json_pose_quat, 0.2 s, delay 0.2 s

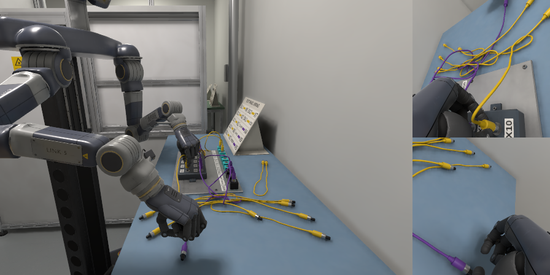R 546 -363 50, 0 0 -100, 97 23 0, 9, tips 17 29 107, 18 64 108, 7 43 74, -10 40 66, -21 39 59. L 419 32 69, 6 6 -100, -74 67 -1, 1, tips 15 -35 123, 17 -57 125, 7 -45 62, -10 -43 56, -22 -42 51. Base. Camera 715 -768 405, -25 93 -26, 97 26 -1
{"right": {"position": [0.546, -0.363, 0.050], "rotation": [0.001, -0.621, -0.784, -0.001], "gripper": 0.009, "thumb": [0.017, 0.029, 0.107], "index": [0.018, 0.064, 0.108], "middle": [0.007, 0.043, 0.074], "ring": [-0.010, 0.040, 0.066], "little": [-0.021, 0.039, 0.059]}, "left": {"position": [0.419, 0.032, 0.069], "rotation": [0.041, -0.408, 0.912, 0.015], "gripper": 0.001, "thumb": [0.015, -0.035, 0.123], "index": [0.017, -0.057, 0.125], "middle": [0.007, -0.045, 0.062], "ring": [-0.010, -0.043, 0.056], "little": [-0.022, -0.042, 0.051]}, "base": [0.000, 0.000, 0.000]}

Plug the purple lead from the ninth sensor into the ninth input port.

{"right": {"position": [0.547, -0.362, 0.050], "middle": [0.007, 0.044, 0.073], "little": [-0.021, 0.040, 0.059]}, "left": {"position": [0.417, 0.033, 0.056], "rotation": [0.039, -0.408, 0.912, 0.018], "gripper": 0.000, "thumb": [0.020, -0.058, 0.114], "index": [0.020, -0.034, 0.114], "little": [-0.021, -0.041, 0.051]}}
